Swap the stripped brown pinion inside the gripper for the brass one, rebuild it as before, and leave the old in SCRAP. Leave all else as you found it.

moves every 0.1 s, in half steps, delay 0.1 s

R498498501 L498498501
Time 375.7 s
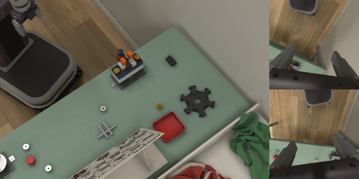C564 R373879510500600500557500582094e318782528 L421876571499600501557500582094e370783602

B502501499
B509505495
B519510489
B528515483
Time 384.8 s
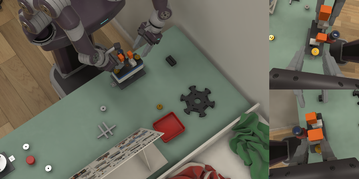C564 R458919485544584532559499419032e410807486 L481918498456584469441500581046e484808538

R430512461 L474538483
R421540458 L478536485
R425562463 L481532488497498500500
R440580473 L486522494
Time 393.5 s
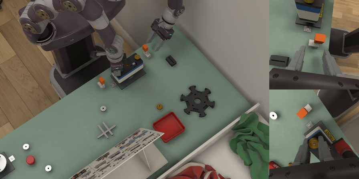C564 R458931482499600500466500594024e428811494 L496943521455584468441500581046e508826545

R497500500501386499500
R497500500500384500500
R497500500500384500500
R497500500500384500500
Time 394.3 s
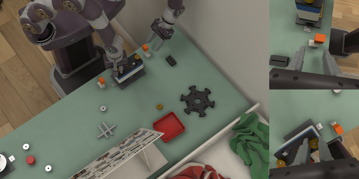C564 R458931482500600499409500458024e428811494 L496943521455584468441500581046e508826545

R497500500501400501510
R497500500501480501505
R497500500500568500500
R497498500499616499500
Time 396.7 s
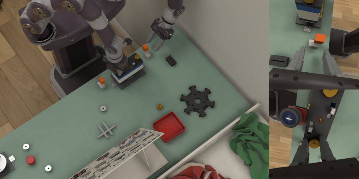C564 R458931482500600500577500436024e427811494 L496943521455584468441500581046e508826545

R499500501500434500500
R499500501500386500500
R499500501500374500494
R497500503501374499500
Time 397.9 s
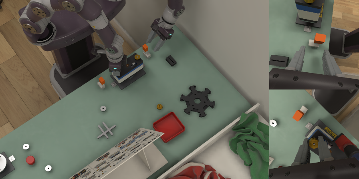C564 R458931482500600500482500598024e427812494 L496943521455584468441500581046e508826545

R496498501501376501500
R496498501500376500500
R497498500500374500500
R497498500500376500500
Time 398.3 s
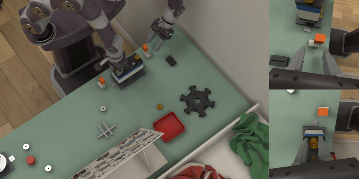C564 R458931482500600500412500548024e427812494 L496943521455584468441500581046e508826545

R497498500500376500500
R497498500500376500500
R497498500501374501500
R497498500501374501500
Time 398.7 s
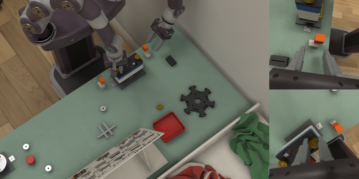C564 R458931482500600500408500461024e427812494 L496943521455584468441500581046e508826545

R497498500500384500500
R497498500500426500500
R497500500500472500500
hold
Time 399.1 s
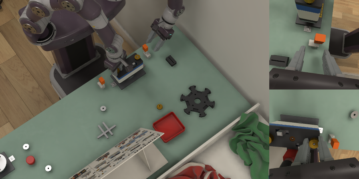C564 R458931482500600500442499418024e427812494 L496943521455584468441500581046e508826545

hold
R497500500500550500510
R497500500500600500505
R497498500499622499500
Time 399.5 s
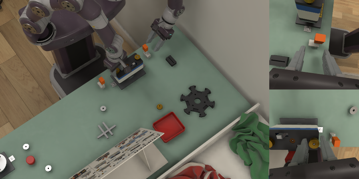C564 R458931482499600500419500442032e427812494 L496943521455584468441500581046e508826545

R497498500499624499500
R499498501500624500500
R499498501500626500500
R497498500499626501500
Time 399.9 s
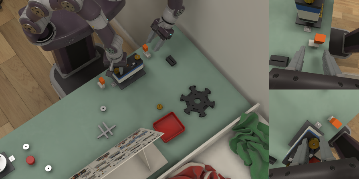C564 R458931482500600500404500528029e426812494 L496943521455584468441500581046e508826545

R497498500499624501500
R497500500500624500500
R499500501500624500500
R499498501500624500500
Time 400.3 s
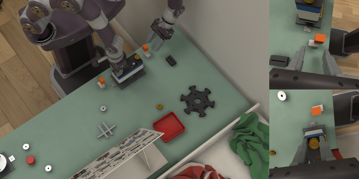C564 R458931482500600500462500592029e426812494 L496943521455584468441500581046e508826545

R496498501500624500500
R496498501500624500500
R497498500500624500500
R500498500499624501500
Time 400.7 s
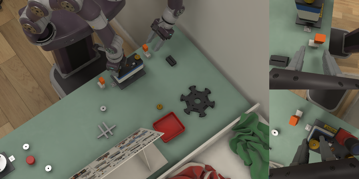C564 R458931482500600501548500588029e426812494 L496943521455584468441500581046e508826545

R499498501499624501500
R499498501499624499500
R497498500499626499500
R497498500500624500500
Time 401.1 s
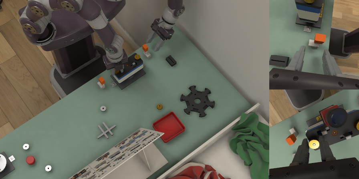C564 R458931482500600500599500517029e426812494 L496943521455584468441500581046e508826545

R497500500500624500500
R497500500499624499500
R497498500499624499500
R499498501500624500500
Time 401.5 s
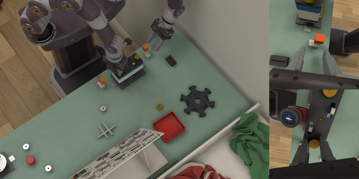C564 R458931482500600500575500433029e426812494 L496943521455584468441500581046e508826545

R499498501500626500500
R497500500499624501500
R497498500499606501491
R497498500500524500500
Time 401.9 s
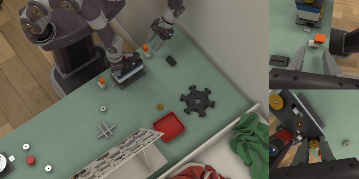C564 R458931482500600500498500400025e426812494 L496943521455584468441500581046e508826545

R499498501500434497500
R499498501500386497500
R499498501500376500494
R499498501500374500500
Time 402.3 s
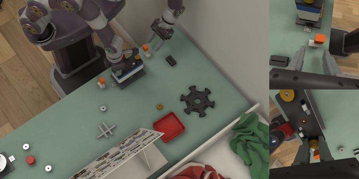C564 R458931482500600500558500419025e426812495 L496943521455584468441500581046e508826545

R499498501500376500500
R499498501501376499500
R497498503503376500500
R497498503500376500500
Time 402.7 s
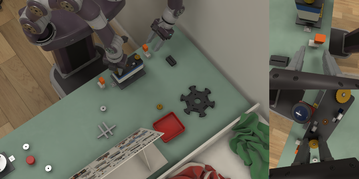C564 R458931482500600500600500495025e426812494 L496943521455584468441500581046e508826545

R496498501500374500500e506496497 Le499500501
R496498501501376501500
R496498501501376501500
R496498501500376500500
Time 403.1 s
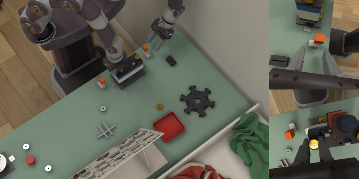C564 R458931482500600500566500575025e426812494 L496943521455584468441500581046e508826545

R496498501500376500500
R496498501500376500500
R496498501501376501500
R496498501501376501500
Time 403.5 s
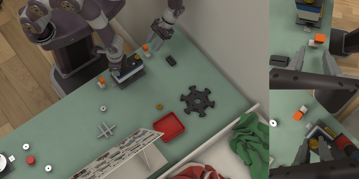C564 R458931482500600500483500599025e426812494 L496943521455584468441500581046e508826545

R496498501501374501500
R496498501500374500500
R497498500501376499500
R497498500503376500500
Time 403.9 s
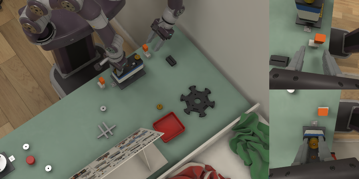C564 R458931482500600500412500548025e426812495 L496943521455584468441500581046e508826545

R497498500500376500500
R497498500500374500500
R497498500500374500500
R497498500500376500500
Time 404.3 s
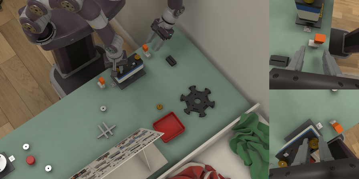C564 R458931482500600500408500461025e426812495 L496943521455584468441500581046e508826545

R497498500500392500510
R497498500500476500505
R497498500500566500500
R497498500500614500500
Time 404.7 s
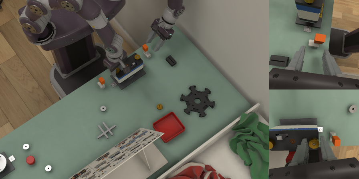C564 R458931482500600500418500442030e426812495 L496943521455584468441500581046e508826545

R497498500500624500500
R497498500499626499500
R499498501497624500500
R499498501499624501500
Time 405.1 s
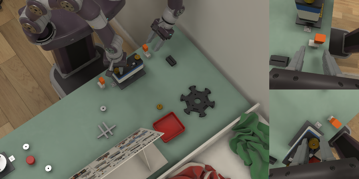C564 R458931482500600500404500527030e426812495 L496943521455584468441500581046e508826545

R499498501500624500500
R497500500500626500500
R497500500500626500500
R497498500500624500500
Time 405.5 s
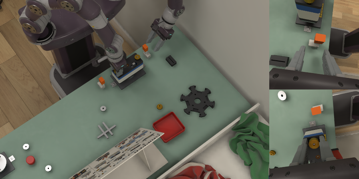C564 R458931482500600500462500592030e426812495 L496943521455584468441500581046e508826545

R497498500500624500500
R496498501500624500500
R499498501500624500500
R499498501500624500500
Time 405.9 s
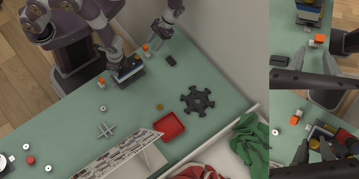C564 R458931482500600500548500587030e426812494 L496943521455584468441500581046e508826545

R497500500500624500500
R497500500499624501500
R497498500499624501500
R499498501499624499500
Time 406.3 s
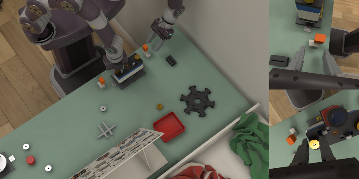C564 R458931482499600500599501517030e426812494 L496943521455584468441500581046e508826545

R499498501499624499500
R497498500499626499500
R497498500500626500500
R497498500500626500500
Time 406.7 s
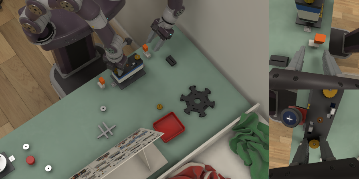C564 R458931482500600500574500433030e425812495 L496943521455584468441500581046e508826545

R499498501500624500500
R499498501497624500500
R497500500497616500500
R497500500500574500500
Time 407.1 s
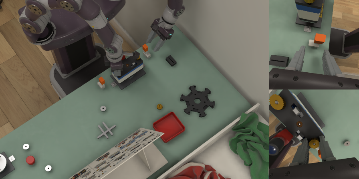C564 R458931482500600500496500400030e425812495 L496943521455584468441500581046e508826545

hold
R497498500500504500500
hold
hold
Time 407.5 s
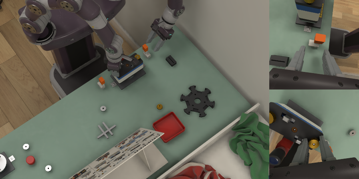C564 R458931482500600500483500401030e425812495 L496943521455584468441500581046e508826545

R499498501500450500490
R499498501500400500500
R499498501501376499500
R499498501501376499500
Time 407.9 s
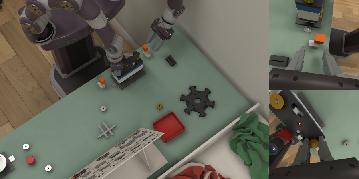C564 R458931482500600500539500408024e425812495 L496943521455584468441500581046e508826545

R499498501501376499494
R499498501500376500500
R499498501500376500500
R497498503503376500500
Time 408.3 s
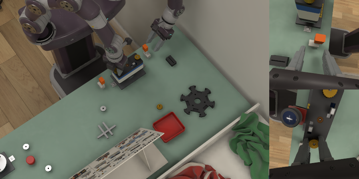C564 R458931482500600500596500473024e425812495 L496943521455584468441500581046e508826545

R497498503503376500500
R496498501500376500500
R497498500500374500500
R497498500500376500500
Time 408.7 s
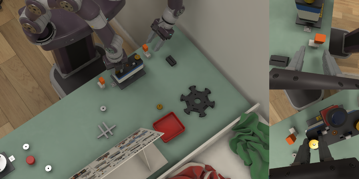C564 R458931482500600500581500559024e425812495 L496943521455584468441500581046e508826545

R497498500500376500500
R497498500500376500500
R497498500500376500500
R497498500500376500500
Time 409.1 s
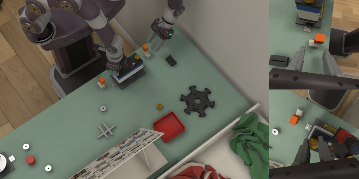C564 R458930482500600500505500600024e425812495 L496943521455584468441500581046e508826545

R497498500500376500500
R497498500501374501500
R497498500501376501500
R497498500501376499500
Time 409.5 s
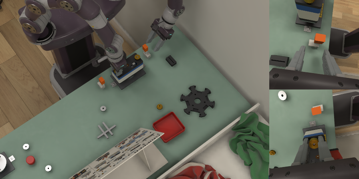C564 R458930482499600500425500566024e425812495 L496943521455584468441500581046e508826545

R497498500501376499500
R497498500500376500500
R497498500500376500500
R497498500500376500500
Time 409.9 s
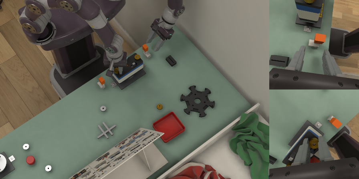C564 R458930482500600500402500482024e425812495 L496943521455584468441500581046e508826545

R497498500500376500500
R497498500500390500510
R497498500500474500505
R497498500500566500500
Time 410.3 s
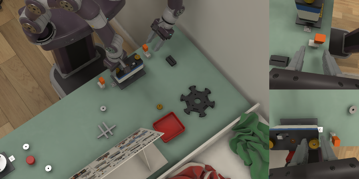C564 R458930482500600500430500428029e425812495 L496943521455584468441500581046e508826545

R497500500500614500500
R497500500500626500500
R499498501500626500500
R499498501500624500500
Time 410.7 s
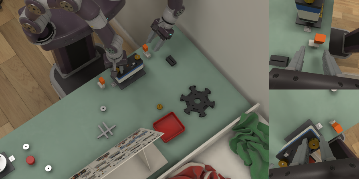C564 R458930482500600500400500505029e425812495 L496943521455584468441500581046e508826545

R497498503499624501500
R497500500499626501500
R497498500497626500500
R497498500499624499500
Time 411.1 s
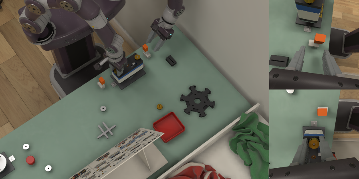C564 R458930482499600500442500582029e425812495 L496943521455584468441500581046e508826545

R499498501500624500500
R497500500500624500500
R497500500500624500500
R497498500500624500500
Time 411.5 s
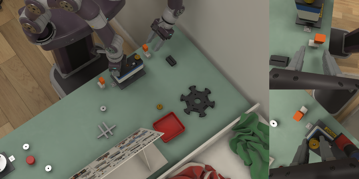C564 R458931482500600500528500596029e425812495 L496943521455584468441500581046e508826545

R499498501500624500500
R499498501500626500500
R499498501500624500500
R497498500499624499500
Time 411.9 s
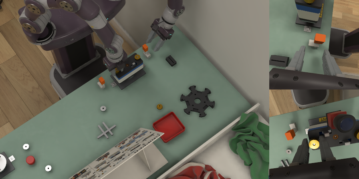C564 R458930482500600501593500538029e425812495 L496943521455584468441500581046e508826545

R497498500499624499500
R497498500500624500500
R497498500500624500500
R499500501499624501500
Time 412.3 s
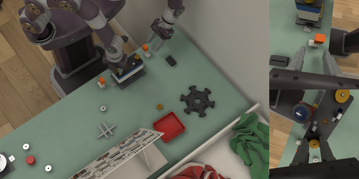C564 R458930482500600500587500451029e425812495 L496943521455584468441500581046e508826545

R499500501499624501500
R499498501499624499500
R497498500499624499500
R497498500500608500491
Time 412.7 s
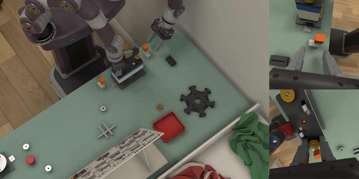C564 R458930482500600500516500401029e425812495 L496943521455584468441500581046e508826545

R497498500500524500500
R497498500500434500500
R497498500500384500500
R497498500501374499494
